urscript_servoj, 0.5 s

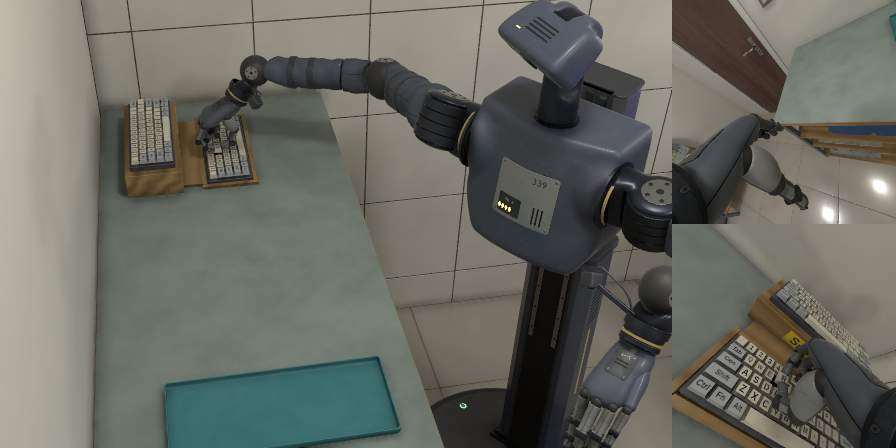R joints 114 125 -107 64 96 -54 -32, 156 -826 33, 0 0 -100, 84 -55 0, 4, tips 18 33 106, 18 60 108, 6 45 63, -10 42 56, -22 42 51. L joints 79 84 -59 125 76 -79 41, 460 351 223, 0 0 -100, -100 0 0, 96, tips 15 12 123, 21 -106 124, 4 -106 125, -13 -107 122, -28 -104 102. Torso joints 685. Base. Camera 1396 694 1284, -59 -54 -61, -68 74 1
servoj([1.9862, 2.1771, -1.8693, 1.1147, 1.6684, -0.9367, -0.5582]) # right
rq_move(244) # right
set_thumb([0.018, 0.033, 0.106]) # right
set_index([0.018, 0.060, 0.108]) # right
set_middle([0.006, 0.045, 0.063]) # right
set_ring([-0.010, 0.042, 0.056]) # right
set_little([-0.022, 0.042, 0.051]) # right
servoj([1.3808, 1.4605, -1.0360, 2.1810, 1.3296, -1.3768, 0.7206]) # left
rq_move(0) # left
set_thumb([0.015, 0.012, 0.123]) # left
set_index([0.021, -0.106, 0.124]) # left
set_middle([0.004, -0.106, 0.125]) # left
set_ring([-0.013, -0.107, 0.122]) # left
set_little([-0.028, -0.104, 0.102]) # left
set_torso([0.685])
set_base([0.000, 0.000, 0.0000])

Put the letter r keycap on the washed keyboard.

servoj([2.0020, 2.1804, -1.8959, 1.1094, 1.6696, -0.9201, -0.5638]) # right
rq_move(255) # right
set_thumb([0.018, 0.038, 0.103]) # right
set_index([0.019, 0.054, 0.105]) # right
set_ring([-0.011, 0.042, 0.057]) # right
set_little([-0.021, 0.042, 0.051]) # right
set_base([0.000, 0.000, 0.0001])
